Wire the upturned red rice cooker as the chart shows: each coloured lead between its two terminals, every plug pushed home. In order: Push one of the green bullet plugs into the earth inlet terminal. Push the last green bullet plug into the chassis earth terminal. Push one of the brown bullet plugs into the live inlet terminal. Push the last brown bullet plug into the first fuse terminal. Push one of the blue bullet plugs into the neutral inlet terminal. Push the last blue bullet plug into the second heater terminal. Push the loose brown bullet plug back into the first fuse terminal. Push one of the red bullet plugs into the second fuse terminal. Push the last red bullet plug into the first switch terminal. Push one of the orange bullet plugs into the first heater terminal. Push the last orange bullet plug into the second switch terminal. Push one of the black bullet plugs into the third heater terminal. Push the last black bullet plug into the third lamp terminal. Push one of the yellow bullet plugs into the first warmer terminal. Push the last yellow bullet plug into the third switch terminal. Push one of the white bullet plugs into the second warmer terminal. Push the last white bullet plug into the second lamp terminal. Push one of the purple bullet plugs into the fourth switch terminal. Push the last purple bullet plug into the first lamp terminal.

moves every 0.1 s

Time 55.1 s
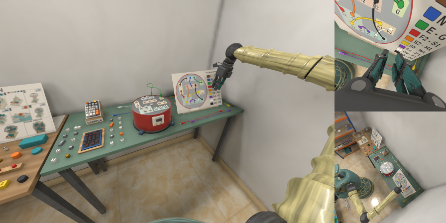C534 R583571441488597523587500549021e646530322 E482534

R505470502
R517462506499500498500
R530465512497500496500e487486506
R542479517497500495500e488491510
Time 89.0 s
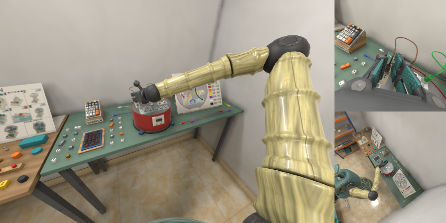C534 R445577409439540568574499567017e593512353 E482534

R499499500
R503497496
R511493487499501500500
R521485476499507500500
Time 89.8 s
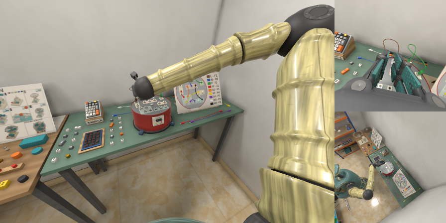C534 R454559396467540586593501536017e589497343 E482534

R465476508500527499500e417471501
R459490514500525499500e413485506
R456499518499525500500
R452505517498525500500
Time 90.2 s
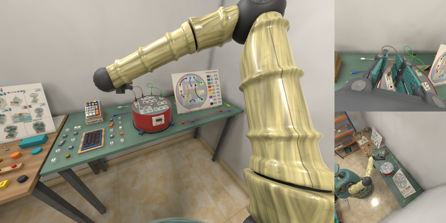C534 R437556402500542591600501499021e554489344 E482534

R454510517493524501500e416512508
R461516517486522502500e434524513
R468520518481521505500e448531516
R471524516480520507500e456536517
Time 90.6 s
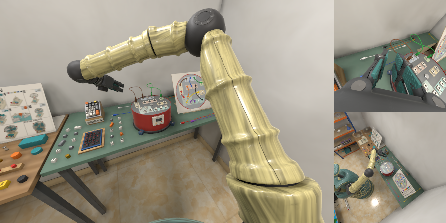C534 R421563409526562574594500466021e524498348 E482534

R474528514480519509500e463538518
R478532513481519510500e469540518
R482534512482519512500e475540517
R484536510483519513500e482541517
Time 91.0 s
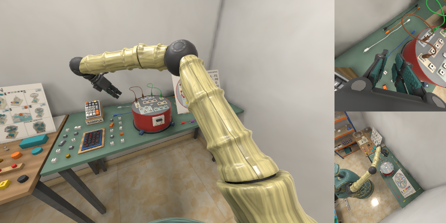C534 R411577414532584543580500441021e509515356 E482534

R487537508484519514500e489540517
R489539507485519516500e496538518
R490540506486519517500e504537518
R491541506487520518500e511536518
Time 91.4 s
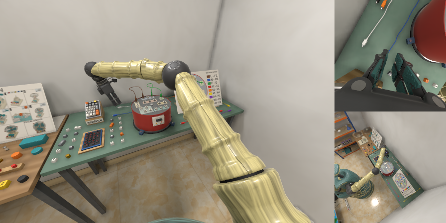C534 R406594417519597514560500420021e506532363 E482534

R493539504489518518500e519532518
R496537502491516517500e525529518
R499531500494512513500e523522514
R499526500498506507500e514517509
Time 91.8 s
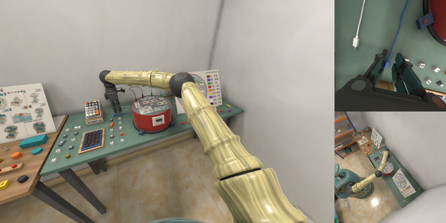C534 R404609418500600500541500409021e514544370 E482534

R499517499500502503500
R500508499
R501501500
hold
hold
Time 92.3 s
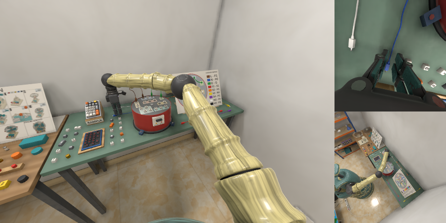C534 R404612418499600500541500409021e516547371 E482534

R500501500
R500503500500499499500
R500505500
R499506500500499499500
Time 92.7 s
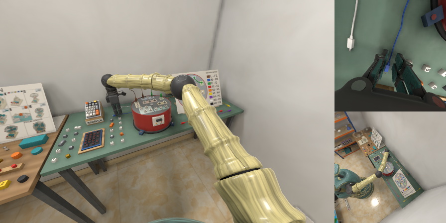C534 R404614418500600500541500409021e515548371 E482534

R500505501
R500505500500499500500
R500505500
R500504500
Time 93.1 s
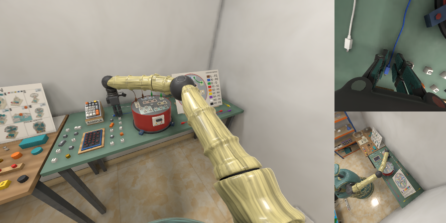C534 R404616418500600500542500409021e515549371 E482534

R500503500
R500502500
R500502500
R500503500
R500500500
hold
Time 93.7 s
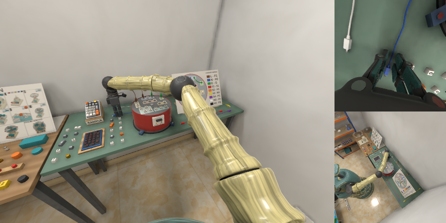C534 R404617418500600500543500409021e515549371 E482534

hold
hold
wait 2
R500500499500500500487
hold
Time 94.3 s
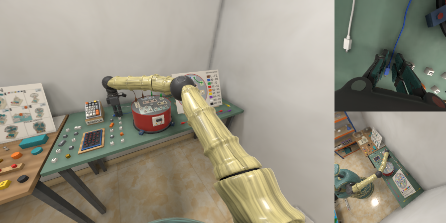C534 R404617418500600500542500409015e515549371 E482534

hold
R500499500
hold
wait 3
R500484500
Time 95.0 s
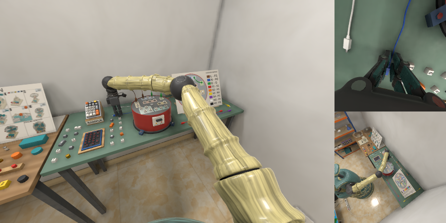C534 R404617418500600500542500409010e515549371 E482534

R499466500501498499500
R499449501502493497500e490476491
R498441501503488495500e486474488
R497438502503486494500e482473485
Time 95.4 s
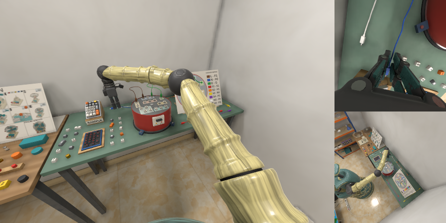C534 R404597419504600503551500414010e512539367 E482534

R497437501504486493500e480473483
R497437501504486494500e480473482
R497437502505486494500e481472480
R498438501505485494500e481473480
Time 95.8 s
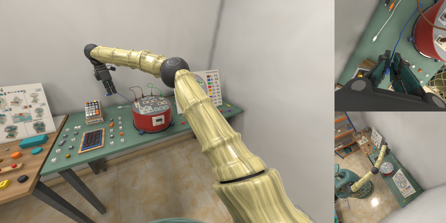C534 R403573419510599509566500425010e504527360 E482534

R497438501505485495500e481474479
R497438500506486496500e484474478
R498437500508486497500e488474479
R498437500510486499500e497472481
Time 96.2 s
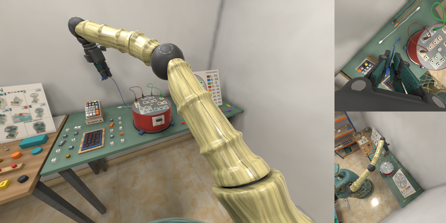C534 R402543420513597522583502444010e497516351 E482534

R498438499512486501500e504470482
R499437499514487501500e509470483
R499438498514487502500e511472484
R499438499514487502500e512472484
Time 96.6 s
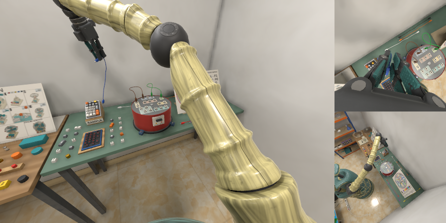C534 R401516419505591541592512463010e500503343 E482534

R500437499515487502500e513473484
R500437498515488503500e514474484
R501439498515489503500e514477485
R503438501516489503500e516479487
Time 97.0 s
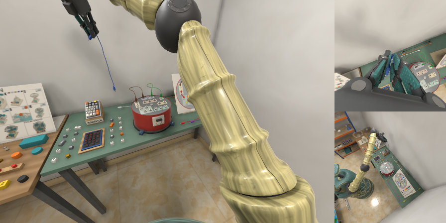C534 R401489419492580560596522484010e505493336 E482534

R505438503517489503500e518480488
R511440505517489502500e521480491
R516445510516489500500e524484494
R526466519511488496500e528493504
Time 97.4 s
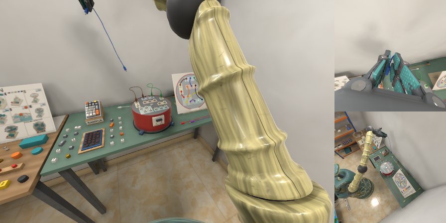C534 R405466420481565573597526502010e513485332 E482534

R533491527505487490500e529502513
R529523528496485484500e520513519
R519546521490484482500e511518523
R508559512492484486500e521519526
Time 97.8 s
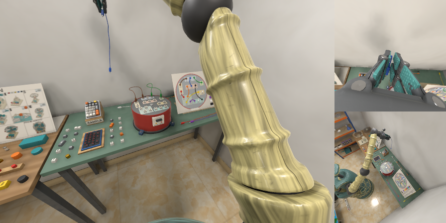C534 R417470431477569568596506526010e521489339 E482534

R505561507496486492500e537519527
R506562503501490497500e545518525
R503561500504495501500e546517521
R500563498505498503500e541517517
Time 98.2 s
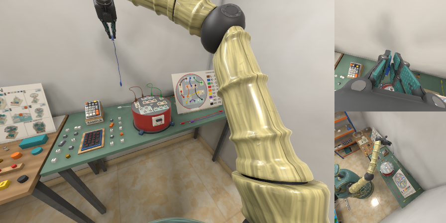C534 R419496433472570565591499540010e539497350 E482534

R501562498506499503500e535516514
R501563498506499503500e529516513
R501562498506500503500e523516512
R501562497505500503500e519517511
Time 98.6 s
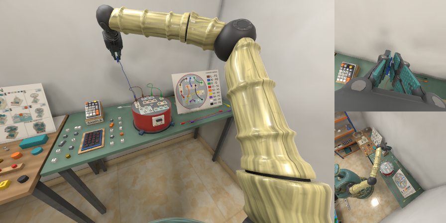C534 R419523433468562572591500541010e551503356 E482534

R503562497505499503500e518518511
R515558497506500503500e526517509
R528551494506500503500e536517507
R544538492506500503500e549516502
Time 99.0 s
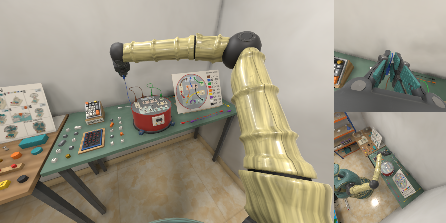C534 R426548431465554577591500541010e563511360 E482534

R554527491506500502500e557514497
R559520490506500502500e561515494
R556519490506500503500e560518492
R548525492505500502500e550522494
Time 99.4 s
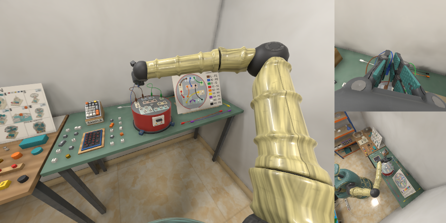C534 R450558428463544582591500541010e588518358 E482534

R537528494504500501500
R521526497503500501500
R509522499
R502513500
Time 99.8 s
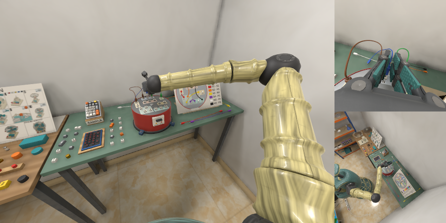C534 R460570426462540583591500541010e599526358 E482534

R500504500
R500499499
hold
hold
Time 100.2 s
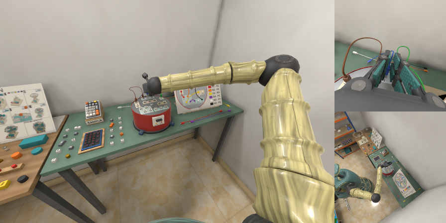C534 R461571426462540583591500541010e599526358 E482534

hold
hold
hold
hold
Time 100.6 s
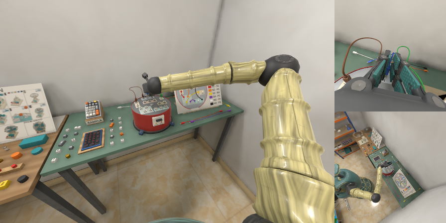C534 R461571426462540583591500541010e599526358 E482534

hold
hold
hold
hold
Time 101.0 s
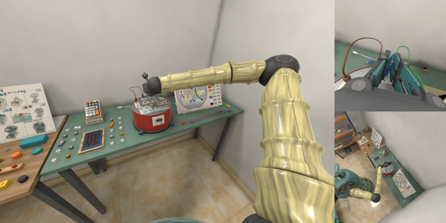C534 R461571426462540583591500541010e599526358 E482534

hold
hold
hold
hold
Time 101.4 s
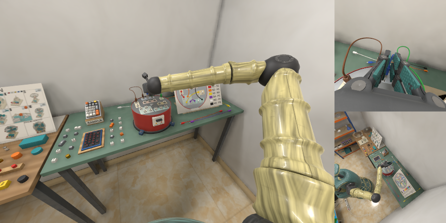C534 R461571426462540583591500541010e599526358 E482534

hold
hold
hold
hold
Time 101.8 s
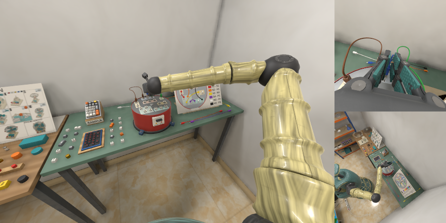C534 R461571426462540583591500541010e599526358 E482534

hold
hold
hold
hold
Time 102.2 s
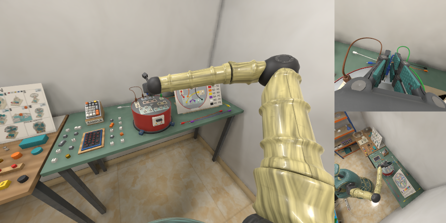C534 R461571426462540583591500541010e599526358 E482534

hold
hold
hold
hold
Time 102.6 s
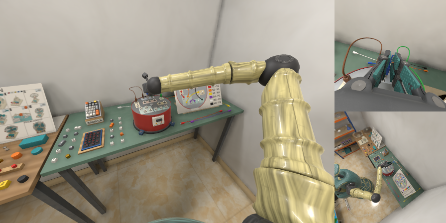C534 R461571426462540583591500541010e599526358 E482534

hold
hold
hold
R497505505
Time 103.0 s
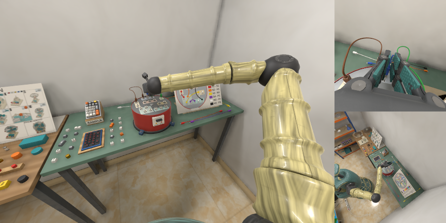C534 R461571426462540583591500541010e599526358 E482534

R496509510
R497511508
R500509502
R501504496
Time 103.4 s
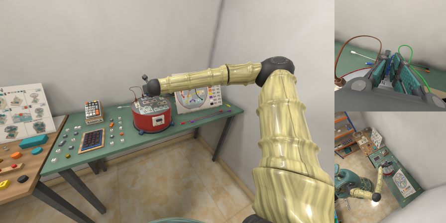C534 R459574429462540584591500541010e597528360 E482534

R502502494
R502502493
R503503492
R503505492
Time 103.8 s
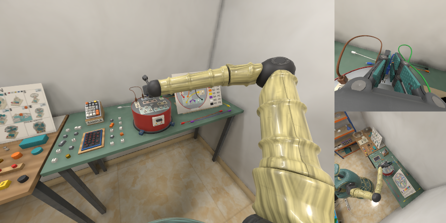C534 R460574427462539584591500541011e598528359 E482534

R502506492498500499495
R501508495
R500509498
R500509499
